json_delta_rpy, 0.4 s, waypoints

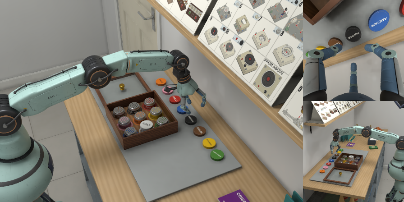R 764 -47 965, 24 -12 -96, 85 51 15, 64, tips 0 -40 146, 35 20 147, -34 20 147. Base. Camera 123 -1206 2052, 28 73 -62, 92 -39 -5

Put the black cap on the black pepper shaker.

{"arm": {"position": {"x": 7.4, "y": -3.2, "z": -37.9}, "rotation": {"roll": 0.0, "pitch": -0.1, "yaw": 0.5}, "grip": 0.50, "thumb": {"thumb_x": 0.0, "thumb_y": -3.0, "thumb_z": 0.0}, "index": {"index_x": 3.0, "index_y": 2.0, "index_z": 0.0}, "middle": {"middle_x": -3.0, "middle_y": 1.0, "middle_z": 0.0}}, "base": {"forward": 0.0, "left": 0.1, "turn_left": 0.0}}
